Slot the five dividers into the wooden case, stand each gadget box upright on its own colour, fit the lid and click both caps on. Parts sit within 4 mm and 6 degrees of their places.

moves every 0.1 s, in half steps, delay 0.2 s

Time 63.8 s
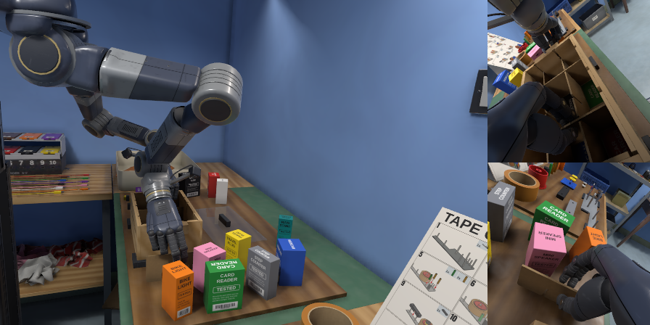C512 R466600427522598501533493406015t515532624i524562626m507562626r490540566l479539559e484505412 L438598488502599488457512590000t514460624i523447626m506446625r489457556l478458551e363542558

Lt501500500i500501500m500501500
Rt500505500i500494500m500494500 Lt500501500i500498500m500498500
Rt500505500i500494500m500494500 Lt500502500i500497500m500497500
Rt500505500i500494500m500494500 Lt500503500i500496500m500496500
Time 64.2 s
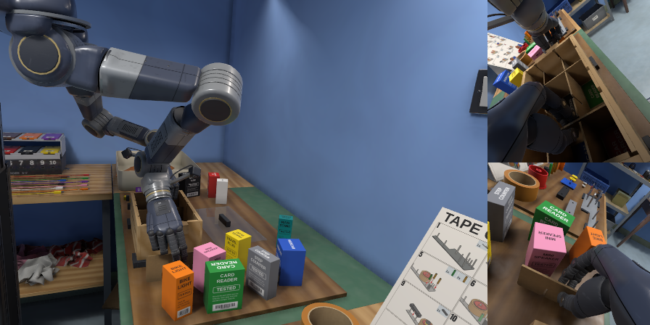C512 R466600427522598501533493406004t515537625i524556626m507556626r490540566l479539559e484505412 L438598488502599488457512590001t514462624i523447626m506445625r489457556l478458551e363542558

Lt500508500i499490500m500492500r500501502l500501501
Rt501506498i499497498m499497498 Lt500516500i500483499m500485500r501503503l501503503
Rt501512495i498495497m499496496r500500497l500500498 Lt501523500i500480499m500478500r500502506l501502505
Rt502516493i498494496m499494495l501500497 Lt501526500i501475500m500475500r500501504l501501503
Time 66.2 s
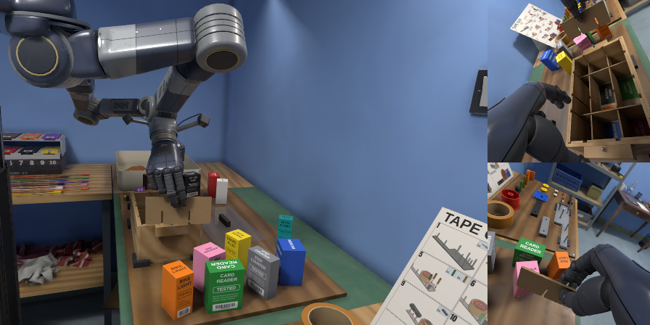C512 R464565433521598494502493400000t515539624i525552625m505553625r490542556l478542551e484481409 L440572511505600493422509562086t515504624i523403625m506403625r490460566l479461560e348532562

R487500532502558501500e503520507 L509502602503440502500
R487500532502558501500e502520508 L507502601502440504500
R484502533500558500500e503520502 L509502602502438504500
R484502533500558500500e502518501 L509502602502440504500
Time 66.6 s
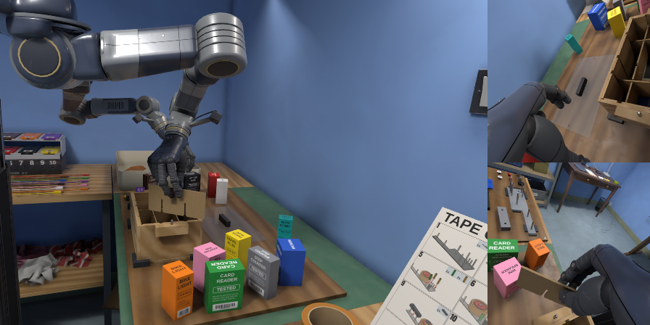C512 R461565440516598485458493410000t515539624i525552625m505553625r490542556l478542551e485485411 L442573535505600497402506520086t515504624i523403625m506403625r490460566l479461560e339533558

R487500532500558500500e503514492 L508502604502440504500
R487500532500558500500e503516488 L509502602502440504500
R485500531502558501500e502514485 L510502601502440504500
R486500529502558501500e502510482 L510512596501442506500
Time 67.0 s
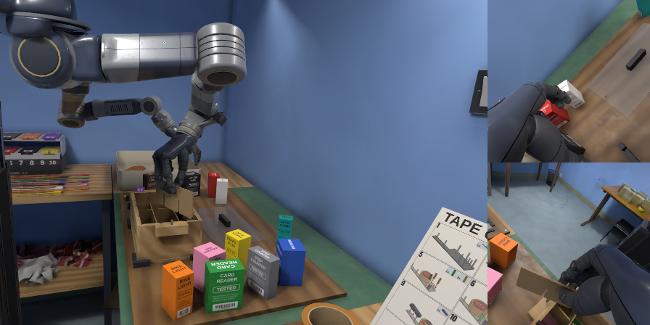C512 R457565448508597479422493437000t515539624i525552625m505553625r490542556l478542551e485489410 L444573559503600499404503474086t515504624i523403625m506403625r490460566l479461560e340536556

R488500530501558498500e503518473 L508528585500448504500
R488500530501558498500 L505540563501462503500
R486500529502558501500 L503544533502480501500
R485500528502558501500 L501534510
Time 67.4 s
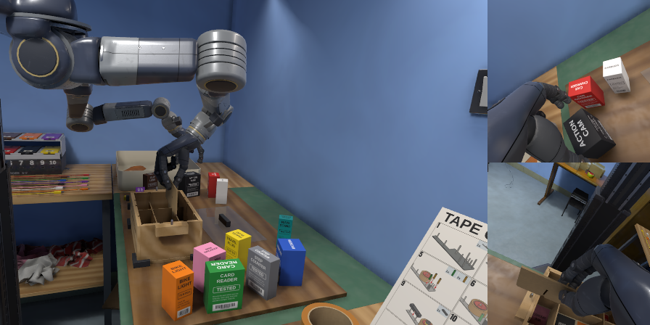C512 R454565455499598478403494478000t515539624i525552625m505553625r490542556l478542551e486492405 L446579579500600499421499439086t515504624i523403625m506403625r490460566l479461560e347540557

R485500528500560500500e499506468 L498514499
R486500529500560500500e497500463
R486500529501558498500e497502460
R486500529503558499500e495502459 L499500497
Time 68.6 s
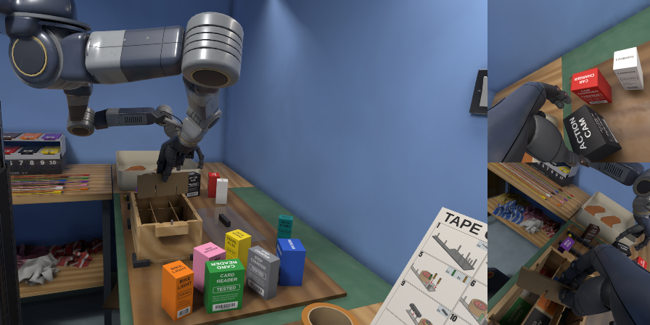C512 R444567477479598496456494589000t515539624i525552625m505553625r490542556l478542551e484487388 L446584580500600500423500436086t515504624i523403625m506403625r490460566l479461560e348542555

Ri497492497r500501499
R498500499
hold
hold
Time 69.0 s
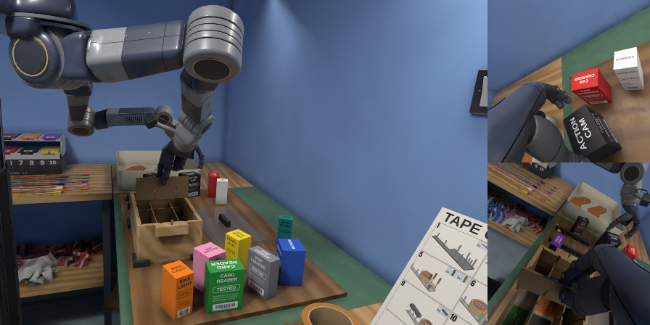C512 R444570478478598499463493593000t515539624i524552625m505553625r490543556l478542551e484486389 L446584580500600500423500436086t515504624i523403625m506403625r490460566l479461560e348542555

R498512499500504500500 L499512497500498500500
R497526501502506501500 L500526496501494498500
R498530499502504501500 L502532497
R499532497 L499530497500498500500
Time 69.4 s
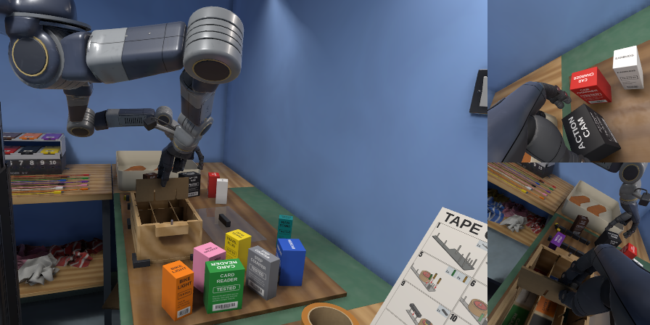C512 R444573478478597499465492593000t514539624i524552625m505553625r490543556l478542551e484488389 L447587580500600500424500435086t515504624i523403625m506403625r490460566l479461560e348544554

R499540497 L498526496
R499548497 L499524497e502504497
R498552499 L498514499
R498552499e501534513
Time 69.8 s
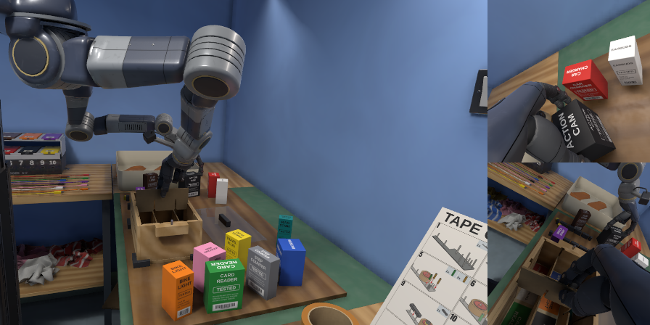C512 R444582478477597500466492594000t514539624i524552625m505553625r490543556l478542551e485495390 L447593580500600500425500434086t515504624i523403625m506403625r490460566l479461560e348546552

R499552497e500534512
R499552497e497544505
R499544497e495542504
R499532497e494534501
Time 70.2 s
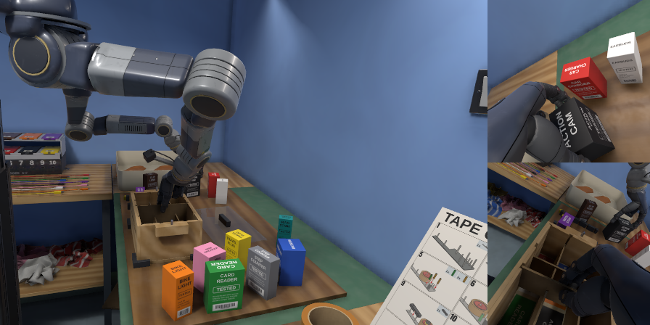C512 R444594478477597500466492594000t514539624i524552625m505553625r490543556l478542551e484504392 L447594580500600500425500434086t515504624i523403625m506403625r490460566l479461560e348546552

R499518497
hold
hold
Rt501507498i499496499m500496499
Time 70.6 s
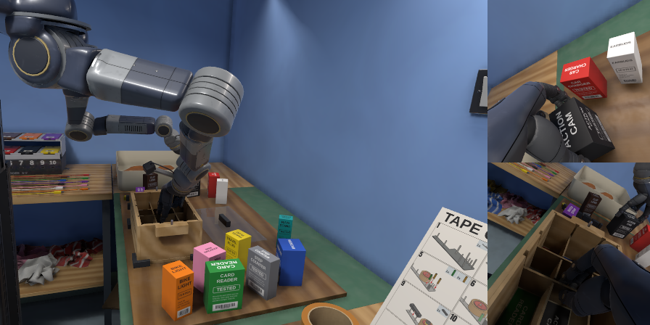C512 R444598478477597500466492594000t515539624i524552626m505553625r490543556l478542551e484509392 L447594580500600500425500434086t515504624i523403625m506403625r490460566l479461560e348546552

R498498499t500501500i500499500m500499500
Rt500499500i500501500m500501500
R499494497t500498500i500503500m500503500
R499480497t500497499i500504499m500504499
R498462499t500494500i500508500m500507500r500499502l500499502
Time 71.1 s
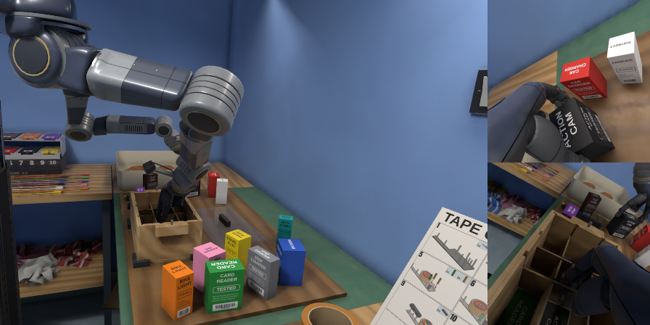C512 R444598478477597500466492594002t514537624i524554626m505555626r490543556l478542551e484508392 L447594580500600500425500434086t515504624i523403625m506403625r490460566l479461560e348546552

R498442499t501496500r500498506l500499504
R498428499i500504500r500499504l500499503e504440498
R497438498m501501500l501499505
R497458498r500498503
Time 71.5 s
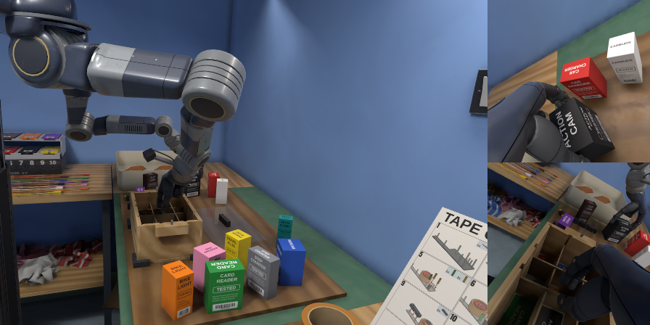C512 R444586478478597500466492594014t515533624i524561626m506561626r490541560l478540555e485498391 L447594580500600500425500434086t515504624i523403625m506403625r490460566l479461560e348546552

R499478497r500498504l501499504
Rl500500502
Rr500500502l500500501
hold
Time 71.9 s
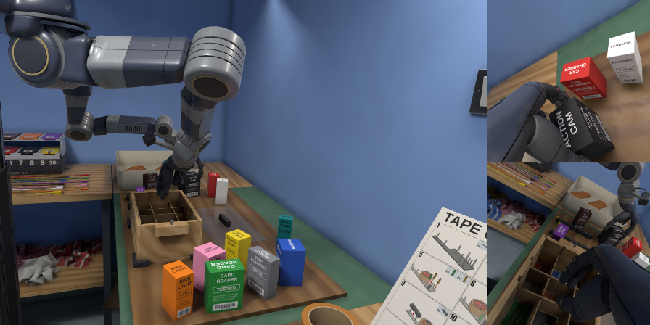C512 R444580478477597500466492594014t515533624i524561625m506561626r490539565l479539559e485493391 L447594580500600500425500434086t515504624i523403625m506403625r490460566l479461560e348546552

Rt500495500i500504500m500504499r500501501 Lt500496500i500504500m500504500
Rt500487500i500513500m500513499r500501501 Lt500495500i500505500m500505500
Rt500480500i500520500m500520500 Lt500495500i500505500m500505500
Rt500478500i500522500m500522500 Lt500496500i500505500m500505500
Lt500496500i500505500m500505500
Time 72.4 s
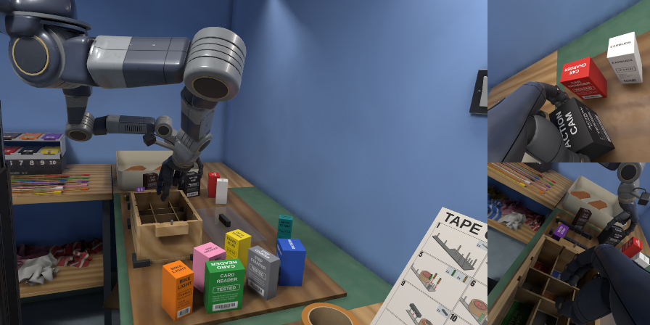C512 R444580478477597500466492594046t515517624i524578625m507578625r490540566l479539559e485494391 L447594580500600500425500434075t515498624i523408625m506408625r490460566l479461560e348546552

Rm500507500 Lt500496500i500505500m500505500
Lt500498500i500501500m500501500
Lt500494500i500502500m500502500r500500499l500500499
Lt500489501i500504501m500504500r500500497l501500497
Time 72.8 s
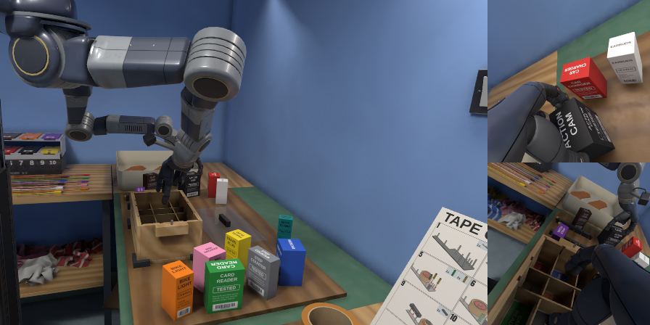C512 R444580478477597500466492594068t515505624i524588625m507588625r490540566l479539559e485494391 L447594580500600500425500434071t515497624i523411625m506411625r490460566l479461560e348546552

Lt500488500i500505500m500505499
Lt500488500i500507500m500507499r500500497l501499497
Re499520490 Lr500500497l501499497
Re494542475 Lr500500497
Re490560468 Lr500500497l500500498
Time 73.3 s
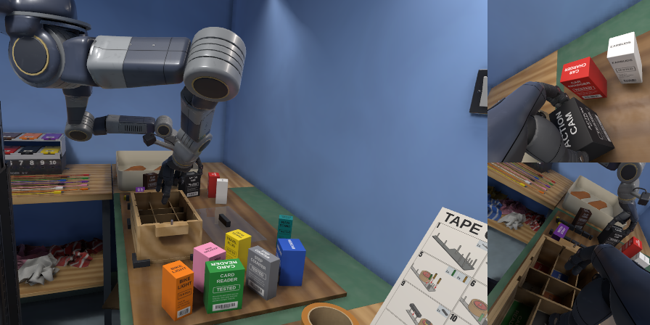C512 R444580478477597500466492594068t515505624i524588625m507588625r490540566l479539559e484495390 L447594580500600500425500434069t515495625i524411625m506411625r490460562l479460555e348546552

Re485568467
Re482570469 Lt501488500r500499497l500500498
Re477572476
Re472576477
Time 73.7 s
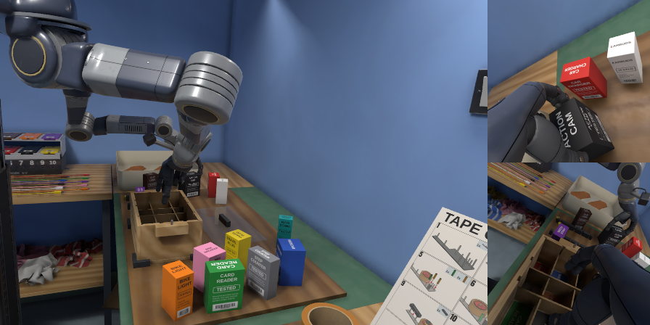C512 R444580478477597500466492594068t515505624i524588625m507588625r490540566l479539559e481509382 L447594580500600500425500434069t515495625i524411625m506411625r490460559l479460553e348546552

Re467578481 Li499506500r500499499l500499499
Re464578486
Re458578492
Re453578499 Lr499499499l500499499
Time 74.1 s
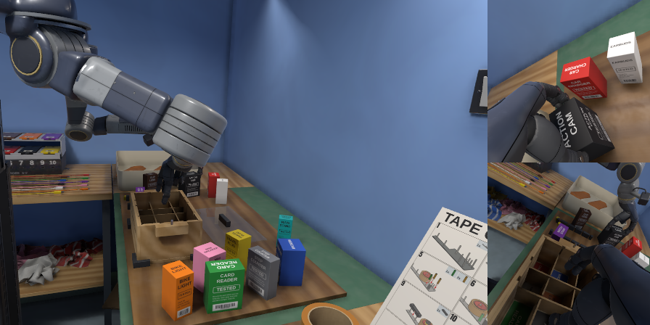C512 R444580478477597500466492594068t515505624i524588625m507588625r490540566l479539559e474526378 L447594580500600500425500434069t515495625i523411625m506411625r490459557l478459552e348546552

Re450574504
Re448572512
Re444568517
Re443564523
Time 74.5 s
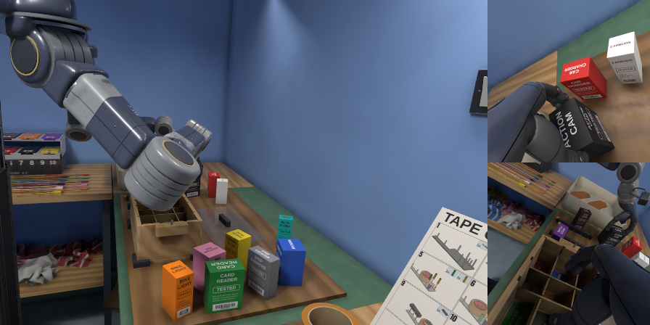C512 R444580478477597500466492594068t515505624i524588625m507588625r490540566l479539559e463543378 L447594580500600500425500434069t515495625i523411625m506411625r490458556l478459551e348546552

Re442558527
Re442554532
Re442548536
Re443540537 L499496497
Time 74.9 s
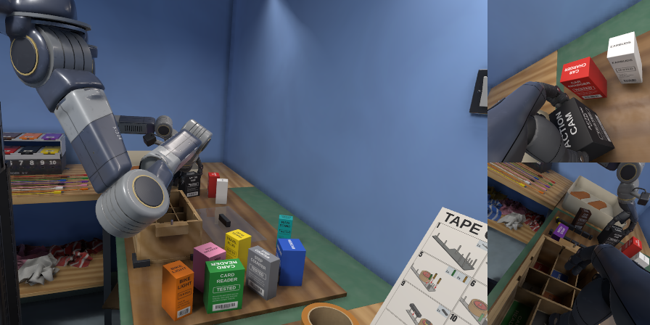C512 R444580478477597500466492594068t515505624i524588625m507588625r490540566l479539559e449557384 L447594580500600500425500434069t515495625i523411625m506411625r490458556l478458551e348546552

R511494490499508497500e451528526 L499478497
R529490480499518497500e466516505 L499452497
R553490469500532496500 L499422497
R573494459499544494500 L499402497
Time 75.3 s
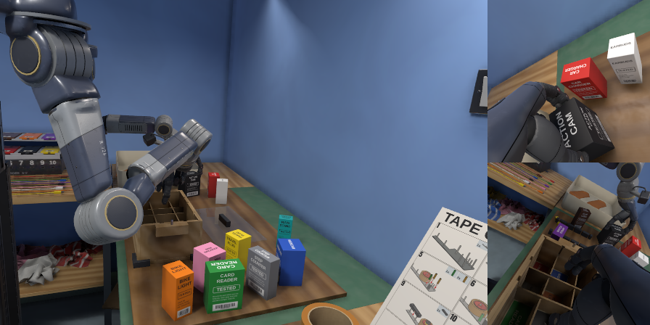C512 R447579477478598501472493596068t515505624i524588625m507588625r490540566l479539559e438563389 L447589580500600500425500434069t515495625i523411625m506411625r490458556l478458551e348544553

R585496452499550494500 L500398486500506500500e505458536
R590498451497554493500 L499404468502514501500e502456534
R590498451495556492500 L499422442503528499500e498468522
R590500451495554492500 L497446418503540499500e493480512
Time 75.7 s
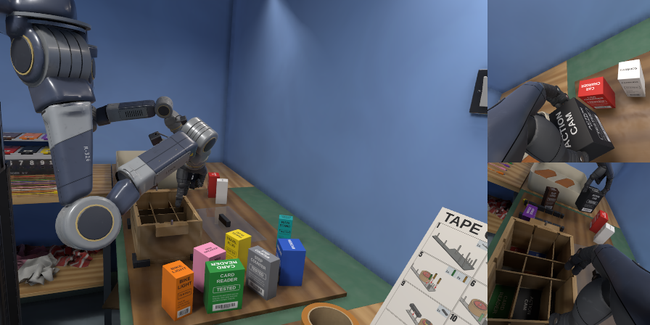C512 R463579469483598507504494600068t515505624i524588625m507588625r490540566l479539559e430566386 L447570578500600500423500437069t515495625i523411625m506411625r490458556l478458551e349536560

R590500451497554493500 L495470402506546499500e491488504
R592500452494556494500 L498486395506550499500e491494499
R592500452494556494500 L498494395504552498500e494498498
R591500453494554494500 L497498396504552498500
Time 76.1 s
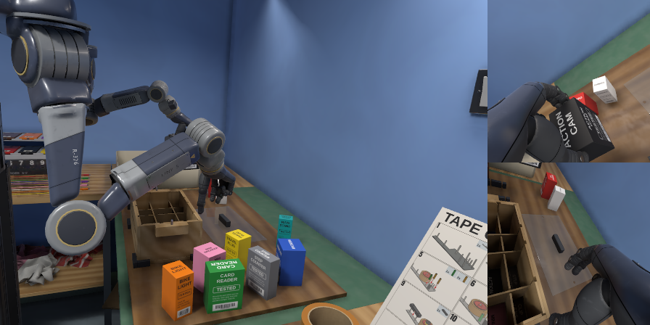C512 R484579458491599509545496589068t515505624i524588625m507588625r490540566l479539559e428566385 L446560559502600504407503464069t515495625i523411625m506411625r490458556l478458551e347533561

R591502453493554496500 L495500395504552498500
R591500453492556497500 L496498394504552498500
R591500453492556497500 L496498394502550497500
R590500455492554497500 L497500396502552497500e529494514
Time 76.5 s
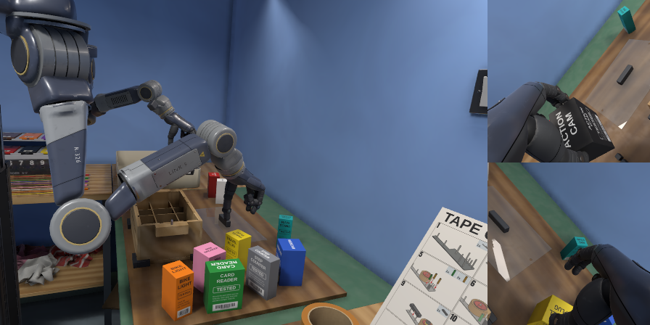C512 R505579448497600507578498562068t515505624i524588625m507588625r490540566l479539559e435564384 L446560536505600506400505504069t515495625i523411625m506411625r490458556l478458551e348533562

R586504457494552498500 L497500396503552495500e537494516
R578508462494548498500 L495498395502552494500e548498514
R558516473496536500500 L495498395500552496500e561500512
R534522484498520499500 L496500398500550496500e572498510
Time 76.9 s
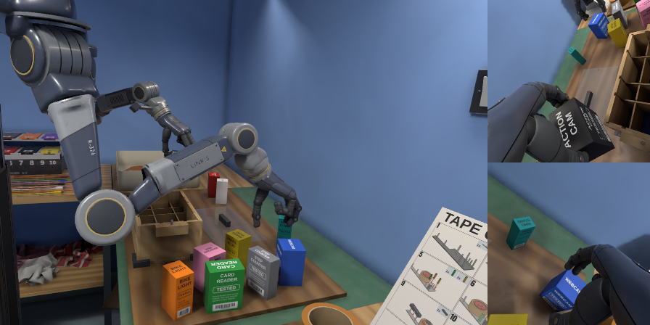C512 R525580438500600502597500526068t515505624i524588625m507588625r490540566l479539559e446559385 L446560513511599506410507543069t515495625i523411625m506411625r490458556l478458551e357532565

R515516491498510499500 L496500398499550494500
L494498397499552494500
L495498402499550494500
L497502411499544494500
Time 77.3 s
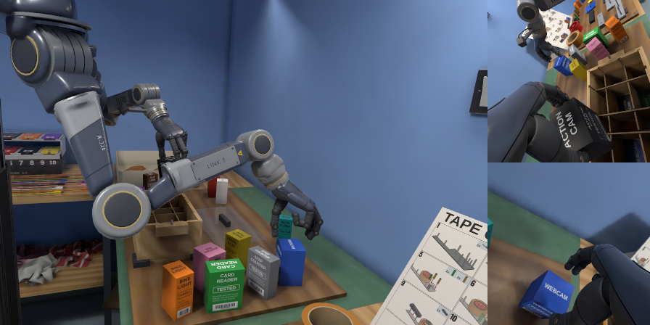C512 R533583434500600500599500511068t515505624i524588625m507588625r490540566l479539559e448558386 L445560490515599501434510574069t515495625i523412625m506411625r490458556l478458551e374532566

R498500499 L496506431500534496500
L498508454499522497500
L498504477498512499500
hold
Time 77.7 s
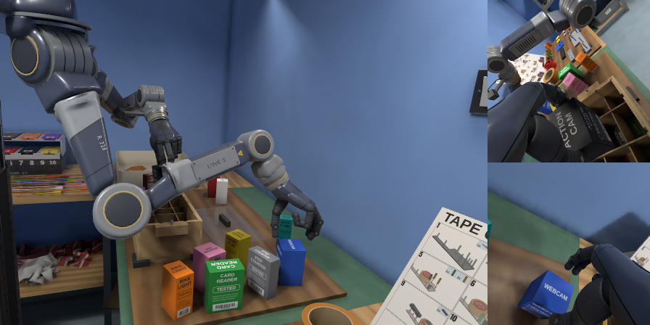C512 R533584434500600500599500511068t515505624i524588625m507588625r490540566l479539559e448558386 L445562471518598495461511592069t515495625i523412625m506411625r490458556l478458551e389533563

L496498500
hold
hold
hold
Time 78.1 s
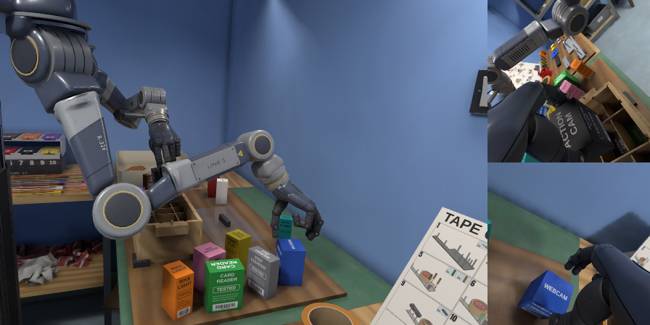C512 R533583434500600500599500511068t515505624i524588625m507588625r490540566l479539559e448558385 L445562470518598495463512592069t515495625i523412625m506411625r490458556l478458551e390533563

R497512501 L499508502
R499526502 L499518502501500498500
R497532501498500499500 L497528501
R497530501 L497534501
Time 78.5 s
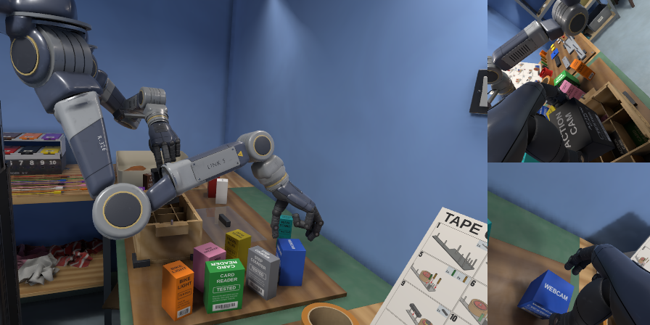C512 R533586434500600500599500511068t515505624i524588625m507588625r490540566l479539559e447559386 L445563471518598495463512592069t515495625i523412625m506411625r490458556l478458551e389534562

R497528501 L501534498
R497522501 L504528498
R497514501 L501524498
L498518499
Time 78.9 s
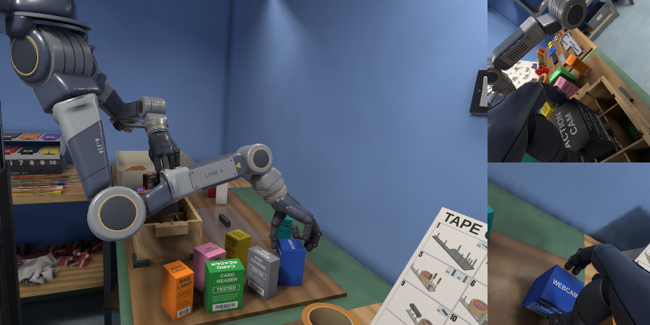C512 R533592435500600499599500511068t515505624i524588625m507588625r490540566l479539559e444560387 L446571471519598495463512592069t515495625i523412625m506411625r490458556l478458551e386537561

L493512500
L492508502
L500510500501500506500
L509516496503500514500
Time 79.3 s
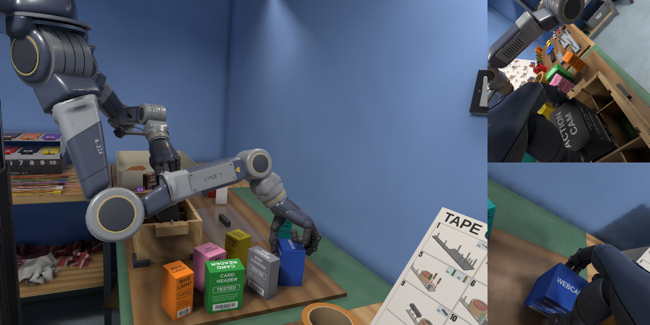C512 R533594435500600499599500511068t515505624i524588625m507588625r490540566l479539559e444560387 L445575471519598495463512592069t515495625i523412625m506411625r490458556l478458551e384538561

L516526494507500519500e553490491
L517536492506500520500
L513544494504500517500
L507550497504500509500
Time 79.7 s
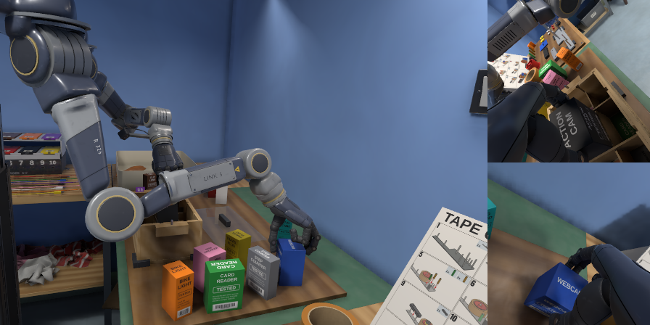C512 R533594435500600499599500511068t515505624i524588625m507588625r490540566l479539559e444560387 L448581470506600499462503592069t515495625i523412625m506411625r490458556l478458551e393537559

L501544498502500504500
L498532499
L497516501
R498498499
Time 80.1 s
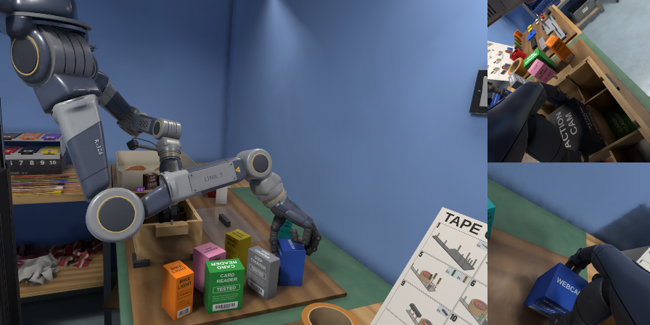C512 R533594435500600499599500511068t515505624i524588625m507588625r490540566l479539559e444560387 L449590469500600500462500593069t515495625i523412625m506411625r490458556l478458551e395540556

hold
hold
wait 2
R497498501 L497498501
hold
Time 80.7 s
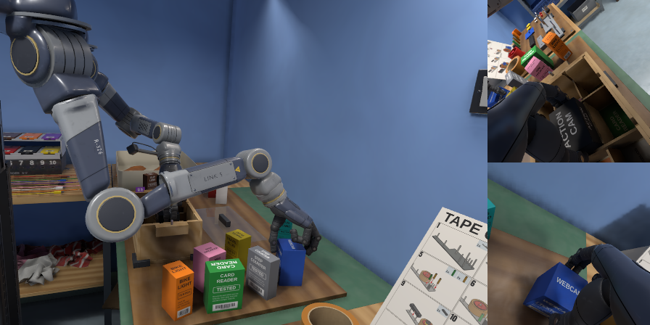C512 R533593435500600499599500511068t515505624i524588625m507588625r490540566l479539559e444560387 L449591470501600500462500593069t515495625i523411625m506411625r490458556l478458551e394540556

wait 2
Rt500507500i500495500m500495500 Lt500494500i500503500m500503500
Lt499500500i500500501m500501500
Rt500506500i500495500m500495500 Lt500501500i500498500m500498500
Rt500504500i500495500m500495500 Lt500502500i500497500m500497500
Rt500504500i500495500m500495500 Lt500503500i500496500m500496500
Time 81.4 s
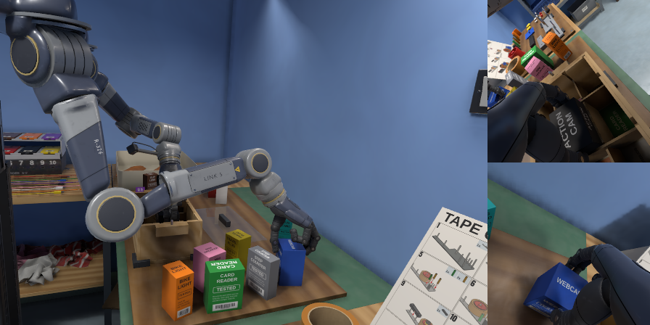C512 R533593435500600499599500511057t515512624i524583625m507584625r490540566l479539559e444560387 L449591470501600500462500593072t515497624i523410626m506410625r490458556l478458551e394540556

Rt500499500i500499500m500495500 Lt500505500i500495500m500495500r500501502l500501501
Rt500503500i500499500m500499500 Lt500503500i500497500r501503503l501503503
Rt500509499i499497500m500498499r500500498l500500498 Lr500501506l501502505
Rt501514499i499495500m500497499r500500497 Lr500500504
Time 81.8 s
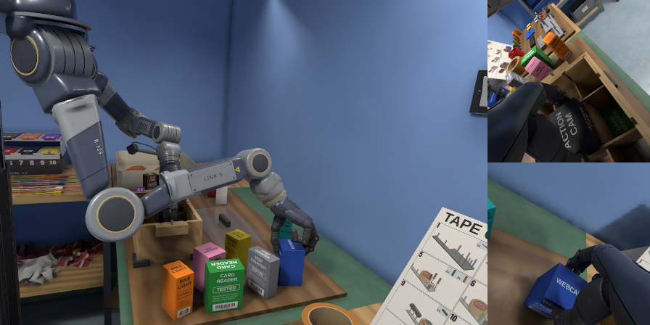C512 R533593435500600499599500511054t515511624i524581625m507580626r490540566l479539559e444560387 L449591470501600500462500593081t515502624i523405626m507405625r490459558l478460552e394540556

Rt501512499m500496499l501500497 Lr500500503l500500502
R497484501t501512499i500493499m500493499r500500497 L498486499r500500502l500500502
R497460501r500500497l501501498e517488492 L498460499r500500502
R500430500t500511499r500500497l500500498e531480489 L499438509500494500500r500500502l501500502
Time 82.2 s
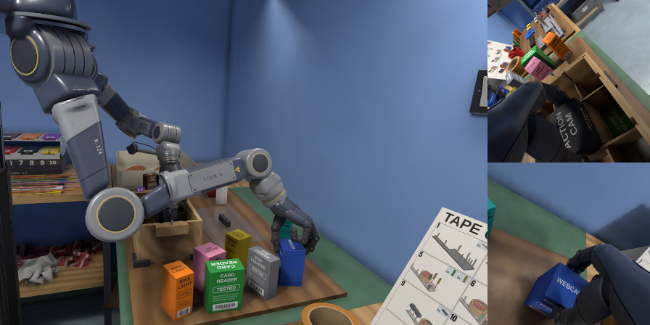C512 R532592435500600499599500511051t515514624i524581626m507581625r490540562l479539556e444560387 L449590470501600500462500592082t515502624i523405626m507404625r490460563l478461556e395540556

R498408499r500500497l500500498e539474491 L503426525500482500500r500500502
R489398507e541474495 L506438546500466500500r500500502l500500502
R473400516501498498500m499495499r500501498l500501498e536476499 L509468567500452500500
R451418528501496498500e522486502 L514490580500442500500l500500501
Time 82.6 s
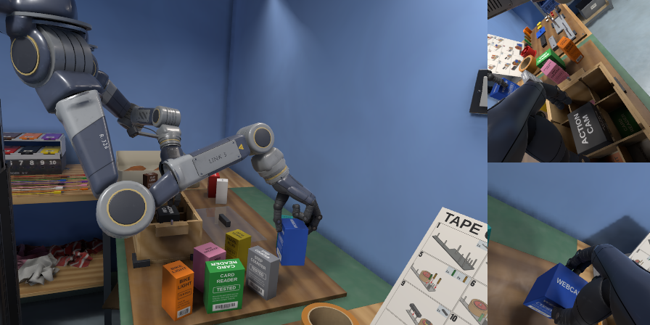C512 R532574435500600500599500511051t515514624i524580625m507580625r491540559l479540554e451555385 L450576475501600501449500586082t515502624i523405626m507404625r490460565l479461559e392536560

R431444542501494498500 L514498582500440500500
R417468549501492498500r499501499l500501498 L513502581500440500500
R410486552502492497500 L513502581500440500500
R409494554502494497500 L515500581500442500500e458514492
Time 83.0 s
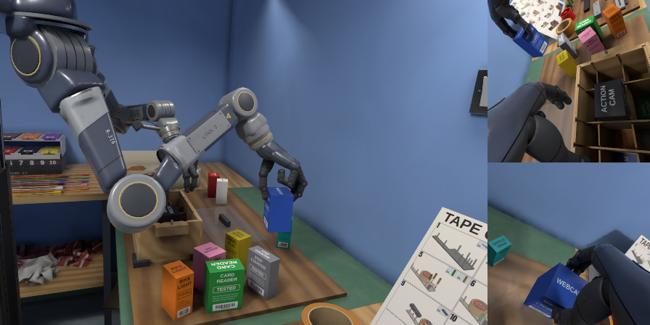C512 R518561444502600501599497516051t515514624i524580625m506580625r490541557l479541552e453555387 L454575493500600500416500555082t515502624i523405626m506404625r490460566l478461559e377539561

R409498554502494497500r500501499 L515500581502442501500
R411500555502492497500e484514521 L515502581502440501500
R412500553501492498500e489510521 L514502580500440500500
R410500552501492498500e491508525 L514500580501440498500
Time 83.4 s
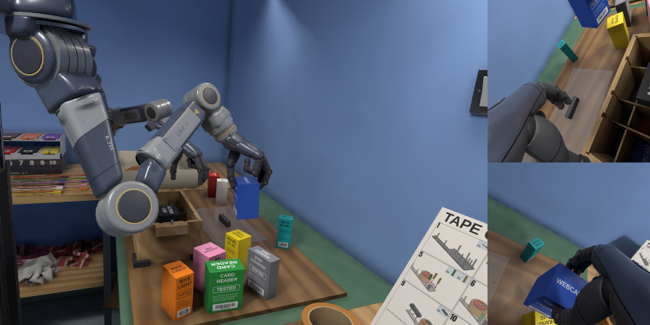C512 R496560458506600503597493521051t515514624i524580625m506580625r490542556l478541551e448560392 L458576514500600500400500506082t515502624i523405626m506404625r490460566l478461559e369543559

R408500553502492497500e493508529 L514500580503440499500
R408500553502492497500e499506535 L515500581502440501500
R410500552501492498500e503502540 L515500581500440500500
R412500553501492498500e507498545 L515500581500442500500
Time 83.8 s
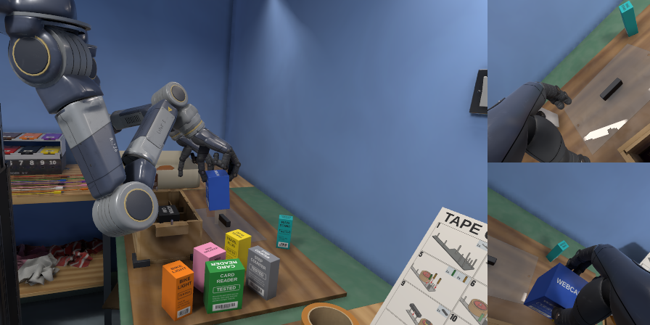C512 R478561468508600504596491526051t515514624i524580625m506580625r490542556l478541551e446561398 L461576530500600500406500465082t515502624i523405626m506404625r490460566l478461559e368547555

R410500552504492498500e508496550 L515500578500442500500
R414500550504494498500e508494555 L514500575503442499500
R421498547502494497500e491498558 L513500570503446499500
R423498546501494498500e451518559 L512498567500450500500
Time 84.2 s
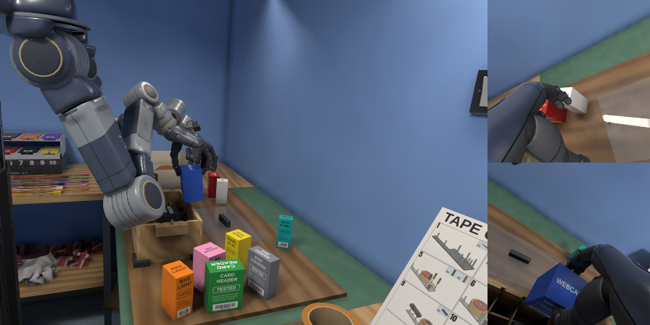C512 R459561480510599507594488531051t515514624i524580625m506580625r490542556l478541551e447561409 L464576548500600500431500427082t515502624i523405626m506404625r490460566l478461559e374549553

R420500544503492499500e421526554 L512498571500448500500
R418504543502492497500e423522543 L512500574503444499500
R434508534502494497500e450510530 L514500575503442499500
R455510523e478502519 L516500576500442500500
